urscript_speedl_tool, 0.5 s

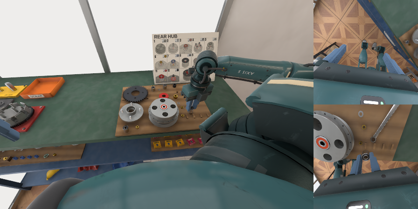R 155 387 351, -1 100 0, 93 0 37, 23. L -354 223 86, 0 100 0, 79 0 62, 110. Base. Head -38 47. Camera 484, 0 73 69, 100 0 0

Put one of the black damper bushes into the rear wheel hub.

speedl(in_tool([0.092, -0.121, -0.032, -0.01, 0.00, 0.02]), a=5) # right
rq_move(255) # right
speedl(in_tool([0.000, 0.000, 0.000, 0.00, 0.00, 0.00]), a=5) # left
rq_move(0) # left
set_base([0.000, 0.000, 0.000])
set_head([0.00, 0.00])
